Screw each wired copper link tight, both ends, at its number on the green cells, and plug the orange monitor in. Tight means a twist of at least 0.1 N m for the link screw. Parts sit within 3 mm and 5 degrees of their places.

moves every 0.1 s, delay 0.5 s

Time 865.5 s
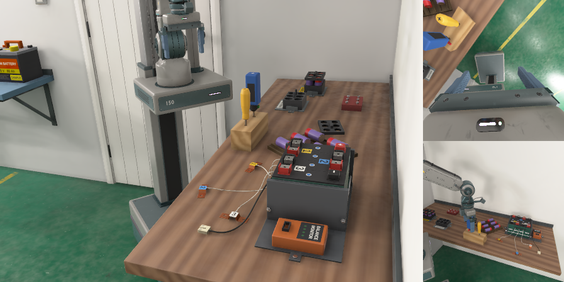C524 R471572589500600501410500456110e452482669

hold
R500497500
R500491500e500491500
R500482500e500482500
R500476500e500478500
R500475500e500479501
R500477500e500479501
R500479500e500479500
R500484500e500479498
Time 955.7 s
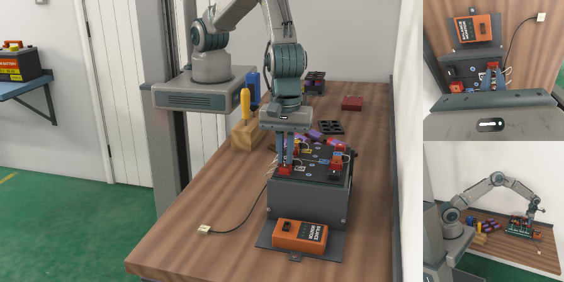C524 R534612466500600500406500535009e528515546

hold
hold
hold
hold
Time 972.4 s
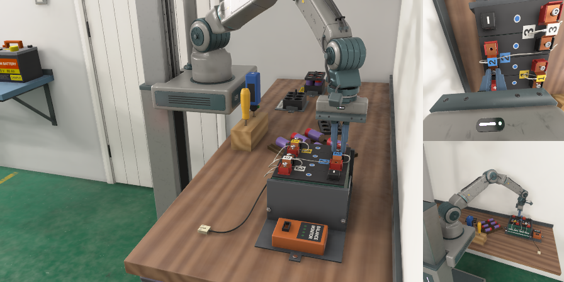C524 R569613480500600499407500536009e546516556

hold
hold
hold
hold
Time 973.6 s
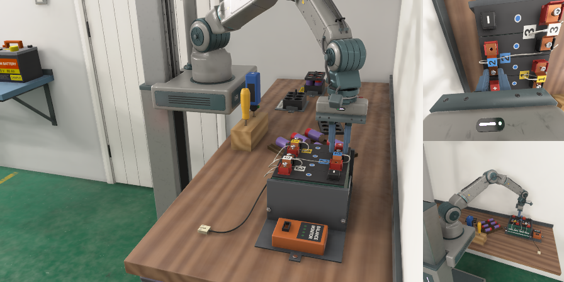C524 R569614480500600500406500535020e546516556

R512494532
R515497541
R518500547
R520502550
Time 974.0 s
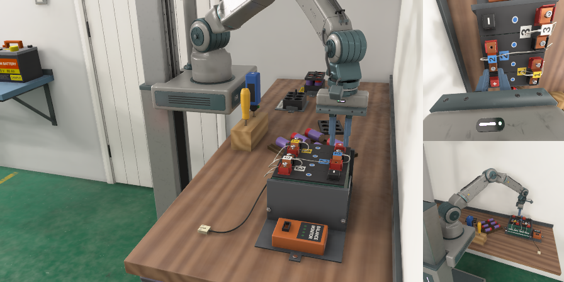C524 R569608481500600500406500535020e545511559

R520503551
R519503551
R520503551
R520503550501500499500
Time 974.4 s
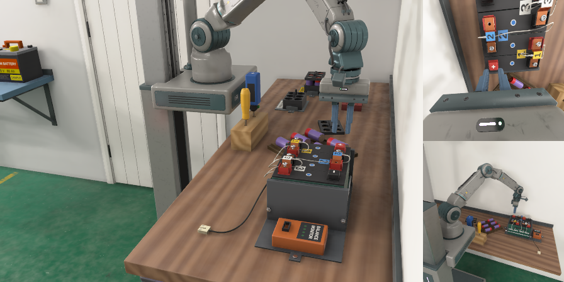C524 R575605496500600500406500535020e548502570

R520503550
R519503551
R520503551
R520503551
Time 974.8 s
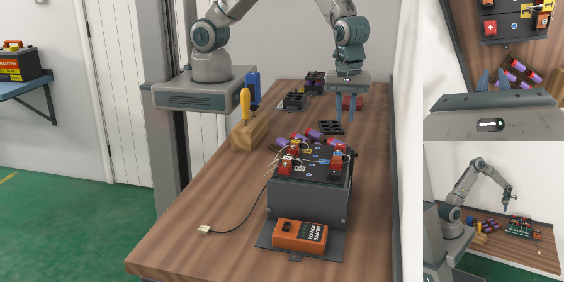C524 R582607516499600499406500535020e551497581

R520503551
R520503551
R520503551
R520504551
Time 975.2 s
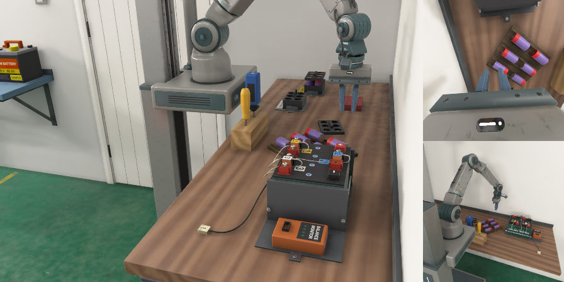C524 R591608538500600500407500536020e552492593

R520503550
R520503551
R520503551
R520503551
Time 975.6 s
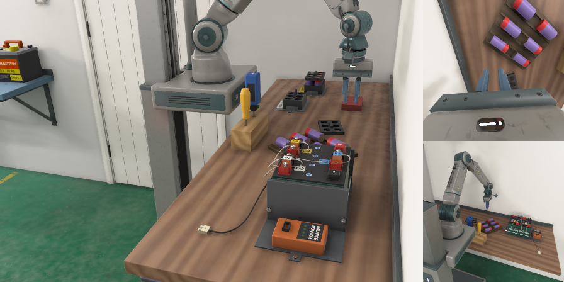C524 R599609560500600500407500535020e554490606

R520503550
R520503550
R519503551
R520503551
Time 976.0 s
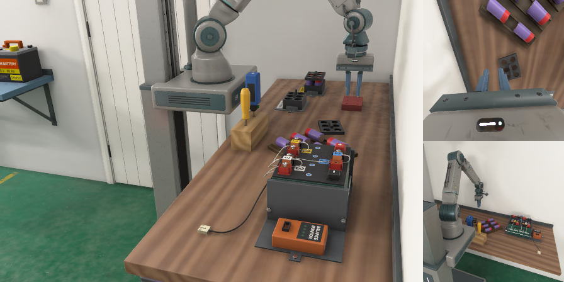C524 R608611582500600500407500536020e556490618

R520503551
R520504550
R519504550e504514528
R519505550e504516528
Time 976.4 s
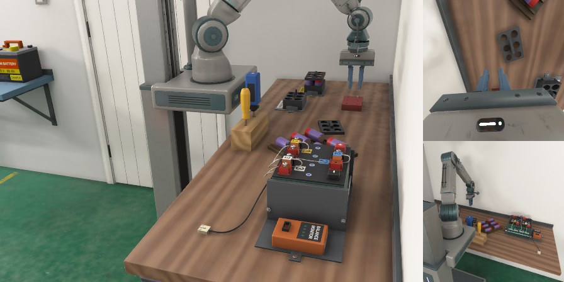C524 R616612604500600500407500535020e558492630

R520506551501499499500e505518526
R520510550e507521524
R519515548e509525522
R517520543
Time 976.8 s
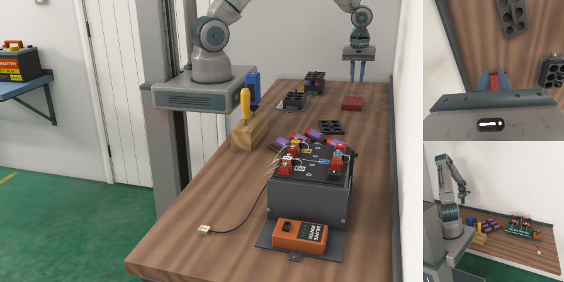C524 R625613626499600500407500535020e560497642

R513525534
R509527522
R505528511
R502524504
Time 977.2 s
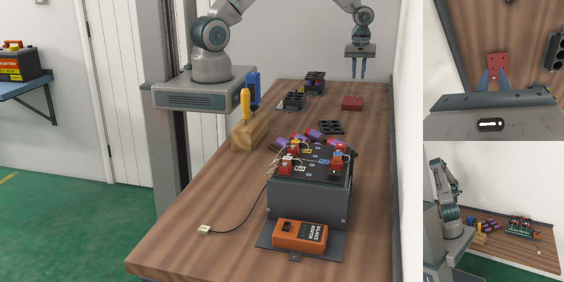C524 R633616648500600500406500535020e562505653

R500516500
R499508499
hold
R500500500
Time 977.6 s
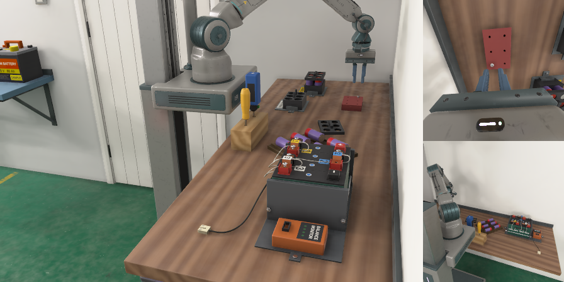C524 R639627663500600500406500535020e567517660

hold
hold
hold
R501503499
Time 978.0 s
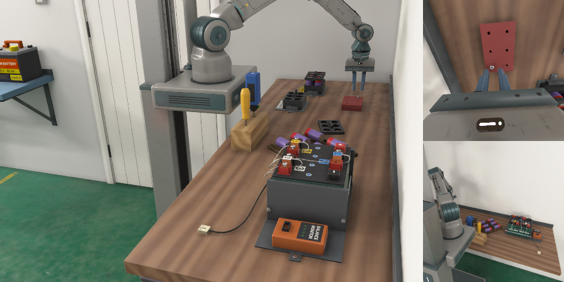C524 R639634664500600501406500535020e569522661

R502507499
R502510498499501500500
R502511498
R501510499
R500507500
R500505500
